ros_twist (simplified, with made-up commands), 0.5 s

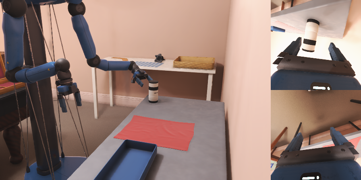R 359 -155 121, 19 0 -98, 0 100 1, 94. L 456 496 108, 82 -34 -46, 37 93 -2, 94. Base. Camera 1262 -975 568, -50 81 -29, 85 52 -1

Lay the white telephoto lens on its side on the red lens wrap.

right_twist: {linear: {x: -0.042, y: -0.033, z: -0.009}, angular: {x: 0.00, y: -0.03, z: 0.00}}
right_gripper: {position: 0.094}
left_twist: {linear: {x: 0.024, y: -0.034, z: -0.010}, angular: {x: -0.05, y: -0.20, z: -0.06}}
left_gripper: {position: 0.094}
cmd_vel: {linear: {x: 0.000, y: 0.000}, angular: {z: 0.000}}
